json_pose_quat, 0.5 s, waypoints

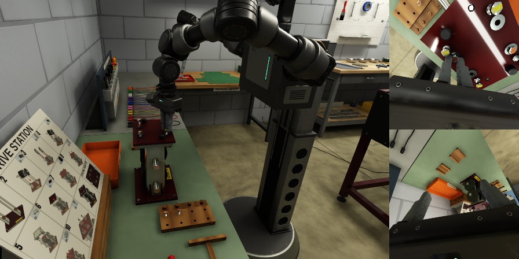R 455 -333 1122, 25 40 -88, -85 53 0, 100. L 560 178 1026, 0 0 -100, 57 -82 0, 12. Camera 667 950 1394, -24 -87 -43, -97 24 4
{"right": {"position": [0.455, -0.333, 1.122], "rotation": [0.213, -0.468, 0.849, 0.118], "gripper": 0.100}, "left": {"position": [0.560, 0.178, 1.026], "rotation": [0.000, -0.955, -0.297, 0.001], "gripper": 0.012}}

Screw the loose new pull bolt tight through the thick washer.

{"right": {"position": [0.455, -0.334, 1.122]}, "left": {"position": [0.559, 0.177, 1.026], "rotation": [0.001, -0.949, -0.315, 0.001], "gripper": 0.027}}
